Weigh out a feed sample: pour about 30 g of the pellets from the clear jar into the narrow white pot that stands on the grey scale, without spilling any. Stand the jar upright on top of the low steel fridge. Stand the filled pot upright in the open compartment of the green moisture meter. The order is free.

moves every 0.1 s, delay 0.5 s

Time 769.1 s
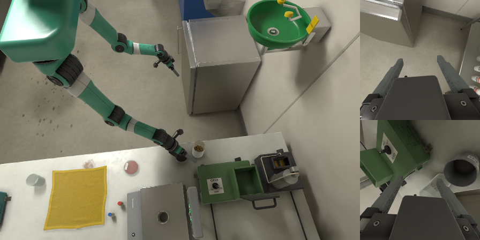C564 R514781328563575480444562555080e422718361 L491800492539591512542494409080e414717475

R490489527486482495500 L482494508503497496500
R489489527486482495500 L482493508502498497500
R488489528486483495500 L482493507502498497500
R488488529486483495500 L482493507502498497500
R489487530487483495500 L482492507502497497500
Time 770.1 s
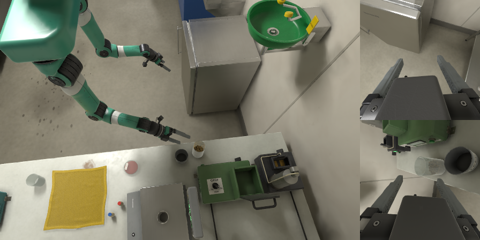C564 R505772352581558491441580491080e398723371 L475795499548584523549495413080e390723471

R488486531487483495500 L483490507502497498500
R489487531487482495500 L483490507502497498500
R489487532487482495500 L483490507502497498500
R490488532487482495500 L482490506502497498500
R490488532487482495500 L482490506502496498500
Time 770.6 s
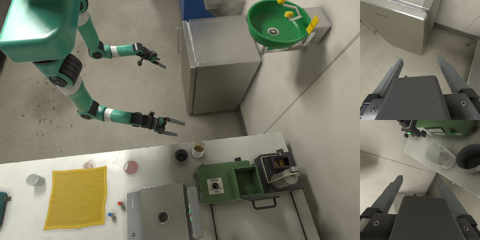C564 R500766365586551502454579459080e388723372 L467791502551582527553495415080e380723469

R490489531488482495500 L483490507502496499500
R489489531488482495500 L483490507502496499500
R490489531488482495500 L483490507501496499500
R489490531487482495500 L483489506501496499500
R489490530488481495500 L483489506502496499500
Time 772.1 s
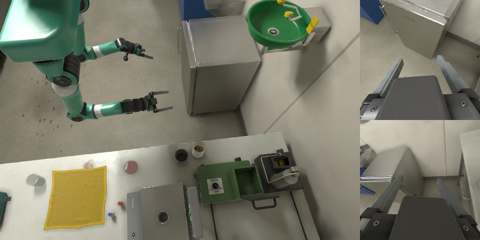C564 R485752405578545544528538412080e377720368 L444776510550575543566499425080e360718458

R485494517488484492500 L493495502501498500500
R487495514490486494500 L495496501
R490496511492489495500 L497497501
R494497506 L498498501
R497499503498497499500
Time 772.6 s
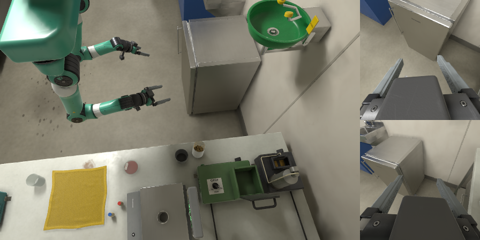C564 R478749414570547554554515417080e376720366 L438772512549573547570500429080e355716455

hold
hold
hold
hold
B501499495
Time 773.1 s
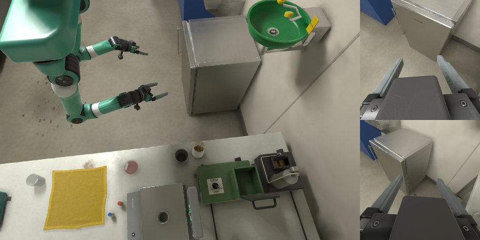C564 R474747419564549560568500427080e376720365 L436770513548573549571500430080e354715453

B503498488
B506496480
L500500500 B508494472
B509493464
B511492457
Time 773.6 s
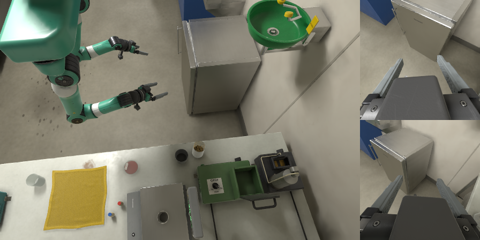C564 R473747419563549560569500427080e376720365 L436770513548573549571500430080e354715453

B513490450
B515488444
B516487438
B517486433
B518485428
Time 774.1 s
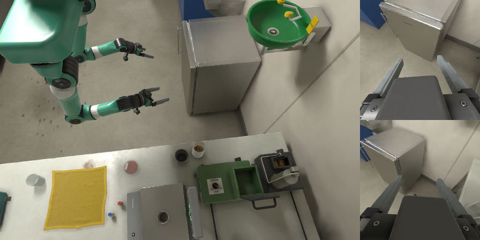C564 R477747409569549553561500421080e375720365 L448770505552573544564500423080e360715454

B519484424
B520484421
B520483419
B521483417
B521482416
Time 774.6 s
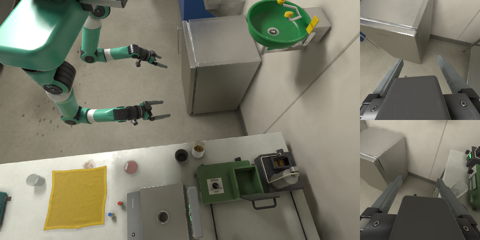C564 R481747383579549537542500409080e372720364 L475770484561573531545500411080e377715454

B521482416
B521483417
B521483418
B520484421
B519484424
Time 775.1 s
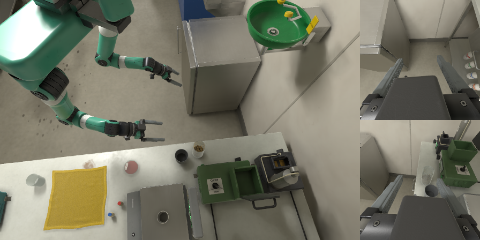C564 R477747349586549511513500401080e367720363 L501770447567573511516500401080e398715448

B518485428
B517486432
B516487437
B515488443
B513490449
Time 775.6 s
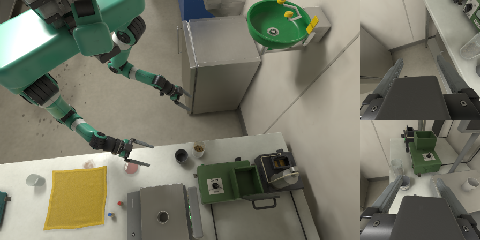C564 R463747318586549485482500402080e362720364 L516770404567573490486500401080e418715436

B511492456
B509493464
B508494471
B506496479
B503498487
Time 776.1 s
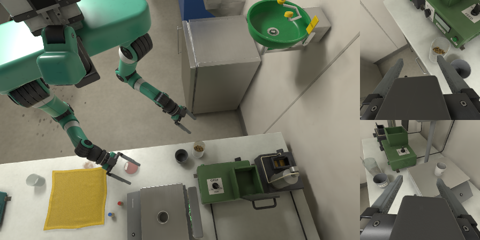C564 R446747297580549465459500409080e359720366 L517770368563573475462500407080e430715422

hold
hold
hold
hold
hold
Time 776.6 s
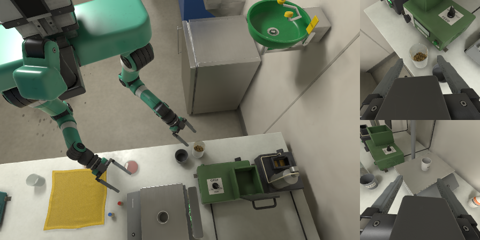C564 R436747289575549456449500414080e357720368 L515770351560573468452500412080e435715413

R500502500 L500502500
R500509500e500509500 L500509500e500509500
R500518500e500518500 L500518500e500518500
R500526500e500525500 L500526500e500525500
R500530500e500526500 L500530500e501526500
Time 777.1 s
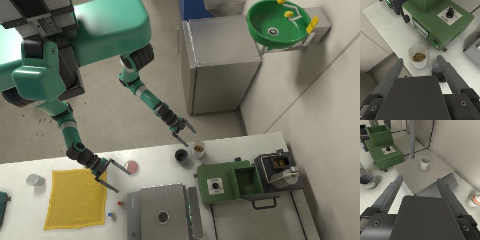C564 R435747289575549456449500414080e357720368 L515770351560573467452500412080e435715413

R500530500e500525500 L500530500e501526500
R500527500e500525500 L500527500e500525500
R500520500e500525500 L500520500e499524500
R500511500e500519500 L500511500e499518501
R500504500 L500504500
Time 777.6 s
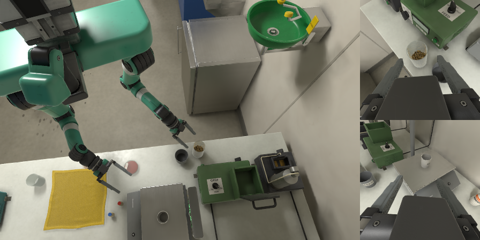C564 R435754289575549456449500414080e357725368 L515777351560573467452500412080e435720413

hold
hold
hold
hold
L506508500
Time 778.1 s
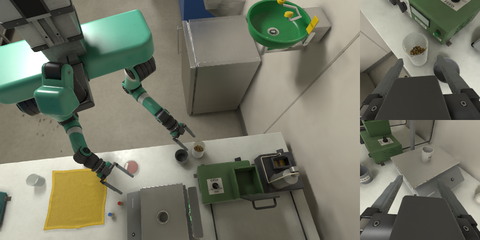C564 R435764289575549455449500414080e357736368 L515787351560573467452500412080e435730413

L512516500
L520526498
L524532495
L525532491
L523529489
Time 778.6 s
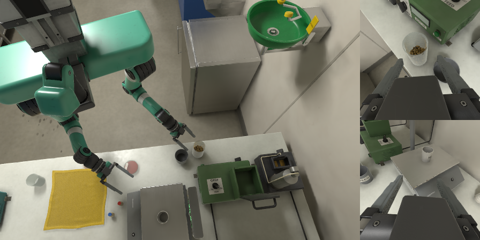C564 R435764289575549455449500414080e357737368 L515787351560573467452500412080e435731413

L520525490
L517522491
L514517493
L510513494
hold
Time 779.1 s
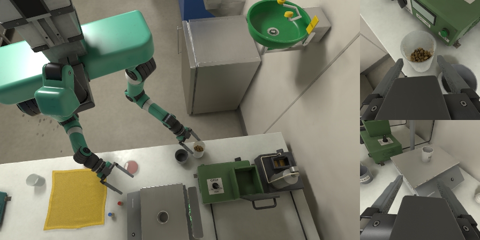C564 R435764289575549455449500414080e357737368 L524799349560573467452500412080e439735404

L502503499
hold
L500500500500501501495
hold
L500500500500500500495
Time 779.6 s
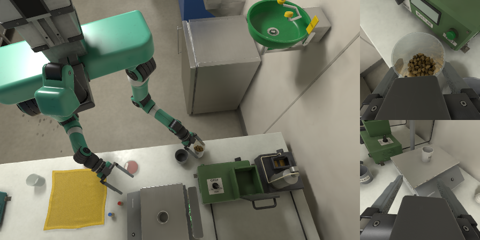C564 R435764289575549455449500414080e357737368 L531807345560573467452500412080e447738397

hold
L500500500500500500495
hold
L500500500500500500495
hold
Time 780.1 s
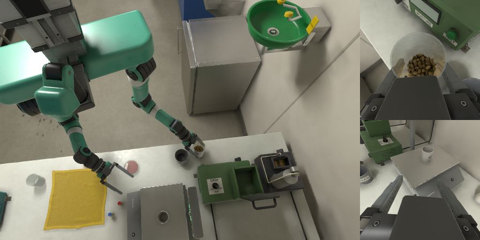C564 R435764289575549455449500414080e357737368 L531808345559574467451500413071e448738396

hold
hold
L500488498500501499500
L500474495499502497500
L500459487498505492500
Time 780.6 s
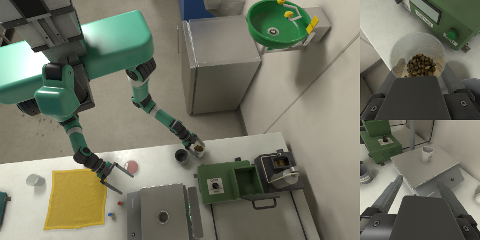C564 R435764289575549455449500414080e357737368 L531808345559573467451500413071e448738396

L498449478496509487500
L495444472495513484500
L490444469495515483500
L485448469495516484500
L480453469496517485500
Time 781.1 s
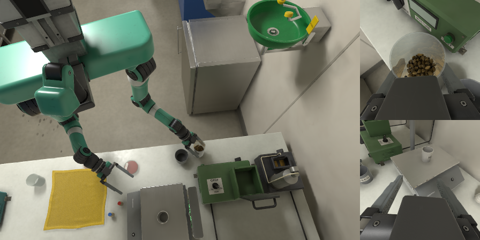C564 R435764289575549455449500414080e357737368 L531802344560572466450501413071e447738397

L475459470497519486500
L472465470498520488500
L470470470499520489500
L469475470500520489500
L468480470501521489500
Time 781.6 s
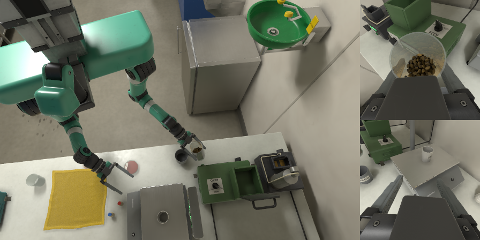C564 R435764289575549455449500414080e357737368 L527779331566554449435509425071e443736404

L468484469501521489500
L468486468501521489500
L469487467501520488500
L471488465501520488500
L472489463500519487500
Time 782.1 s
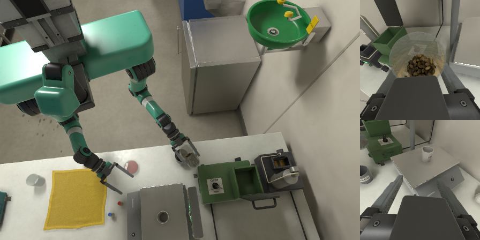C564 R435764289575549455449500414080e357737368 L515764318557542429418522447071e443734411

L474489459499519487500
L476489456499518486500
L479488451499517485500
L482488446499516484500
L486488441500515483500
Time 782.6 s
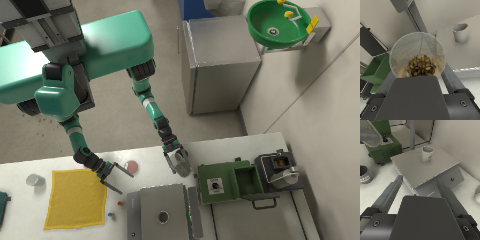C564 R435764289575549455449500414080e357737368 L501758304539535415411538475071e447735411

L490488437501514483500
L495491434502512482500
L500495434504509482500
L505503437508507482500
L510511442512505483500
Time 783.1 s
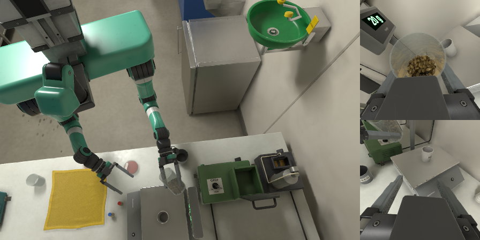C564 R435764289575549455449500414080e357737368 L491753283522526406419558497071e455738400

L515519452515504484500
L517526462517504485500
L519531473519503486500
L519535482519502487500
L519536490520502488500
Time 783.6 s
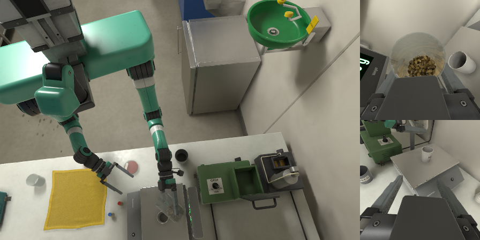C564 R435764289575549455449500414080e357736368 L490751254514527405438578513071e464738374

L517534496519502489500
L514526499516502492500
L509519501511501495500
L505510502506501497500
hold
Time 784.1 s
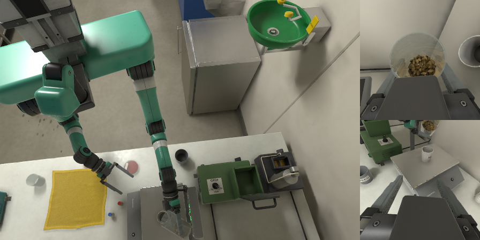C564 R435764289575549455449500414080e357736368 L497764239517548414458583537071e470730353

hold
hold
hold
hold
L500500500499500496500
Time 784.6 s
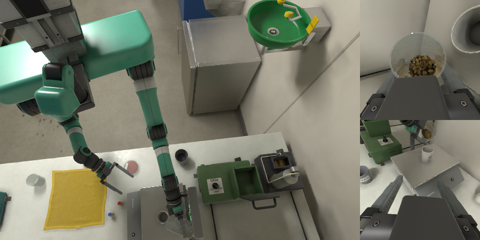C564 R435764289575549455449500414080e357737368 L501774239520561424467578554071e472724344

L499500500497500492500
L498499500495500487500
L498496501493500484500
L498493501493500482500
L498493501493500482500
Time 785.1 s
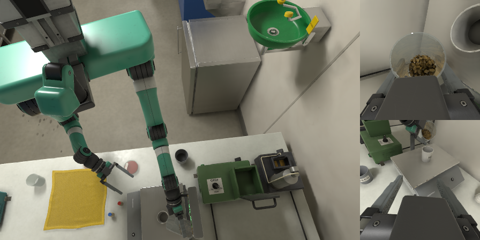C564 R435764289575549455449500414080e357737368 L502774239521561424467578554071e473724344

L498492500493500483500
L498492500494500484500
L498491500494500486500
L498492500495500488500
L498493501495500489500
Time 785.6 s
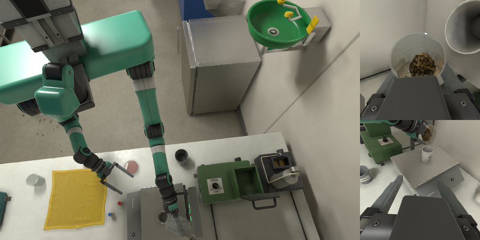C564 R435764289575549456449500414080e357737368 L501772239533549419485587547071e469727347

L498493501496500489500
L499493501496500489500
L498493501496500490500
L497493501496500491500
L496494501497500493500
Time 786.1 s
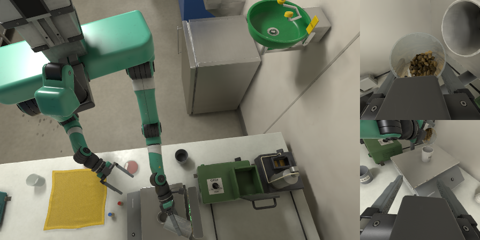C564 R435764289575549455449500414080e357737368 L500769240542533416505592539071e466728349

L488495505498500495500
L484497507499500496500
L503498499
L525498489499500498500
L512497494499500498500
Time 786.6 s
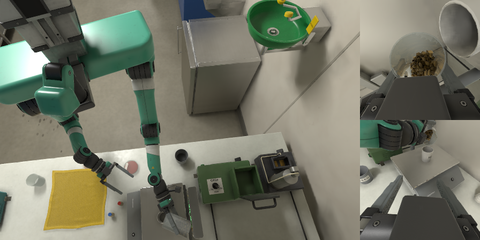C564 R435764289575549455449500414080e357737368 L499766240546522414519592533071e464728349

L484498506499500497500
L489500505
L517499494499500498500
L521497492
L500500500
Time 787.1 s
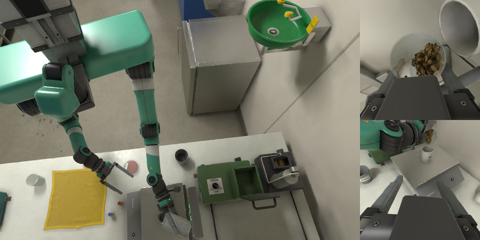C564 R436764289575549455449500414080e357737368 L501765239547517414524592531071e464728348

L486502506
L490500504
hold
hold
hold
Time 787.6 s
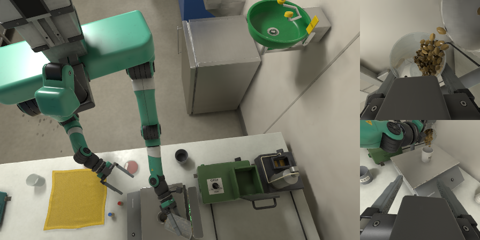C564 R436764289575549455449500414080e357736368 L502764239547515413526592531071e465726346

hold
hold
hold
hold
L489499504
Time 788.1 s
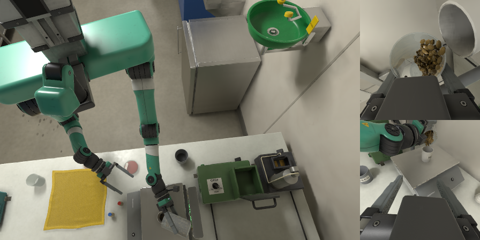C564 R435764289575549455449500414080e357737368 L498765240548515413526591531071e463728348

L483499506499500499500
L502499499
L525498490
L513498495500500499500
L485499506500500499500
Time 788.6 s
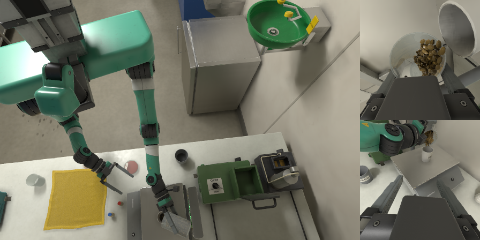C564 R435764289575549455449500414080e357737368 L498765240548515413526591531071e463728348

L489501505
L517499493
L521498491
L501500500
L486502506
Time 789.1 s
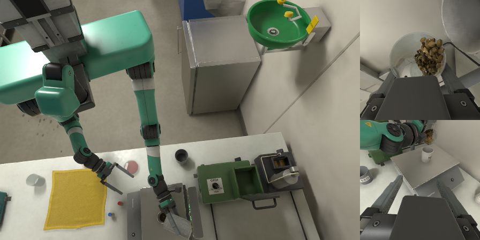C564 R436763289575549455449500414080e357736368 L500764240548514413527591530071e464727346

hold
hold
hold
hold
hold
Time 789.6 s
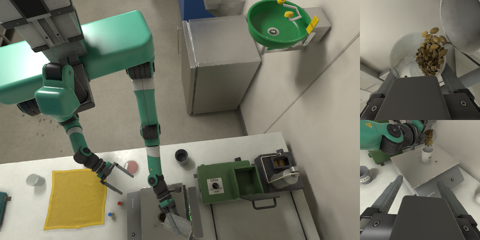C564 R435764289575549455449500414080e357737368 L500764240548514413528591530071e465726346

hold
hold
hold
L489499504500500499500
L484499507
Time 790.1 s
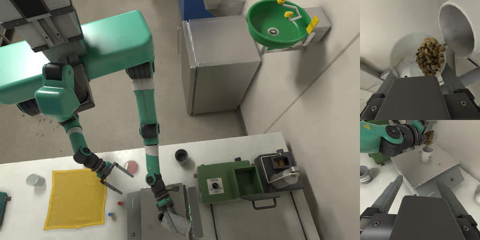C564 R435764289575549455449500414080e357737368 L498764240548514413528591530071e463728348

L502500499
L526500489
L523498490
L501500500
L487502506
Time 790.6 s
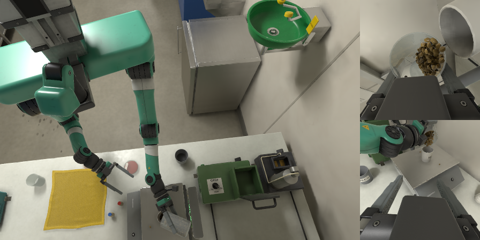C564 R436764289575549455449500414080e357737368 L496764241548513413528591530071e463728348

hold
L498499501
hold
hold
hold
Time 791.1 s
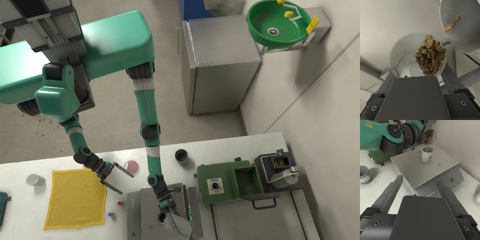C564 R435764289575549455449500414080e357737368 L500764240548513413529591530071e464726346

hold
hold
hold
L498499500
L489499504
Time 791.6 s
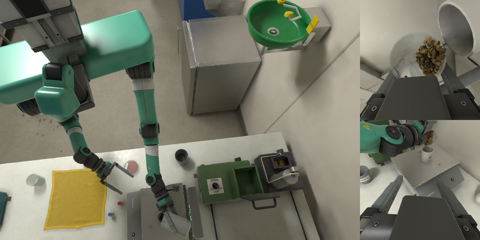C564 R435764289575549455449500414080e357737368 L498764240548513413529591530071e463728348

L484499506
L503500499
L527499489
L523499491
L501501500500500500500
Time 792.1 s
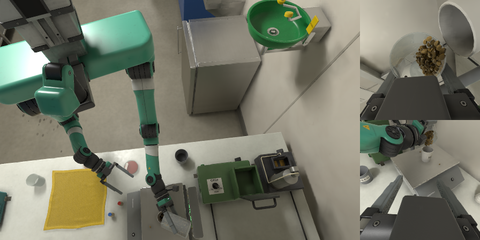C564 R436764289575549455449500414080e357737368 L498764240548513413529591530071e463728348

L486502506
hold
hold
hold
hold
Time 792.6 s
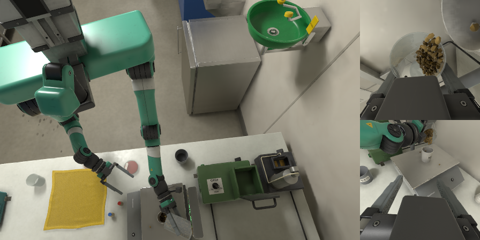C564 R436764289575549455449500414080e357736368 L502764239548513413529591530071e465726346

hold
L490499504
L485500506
L502500499
L525499490
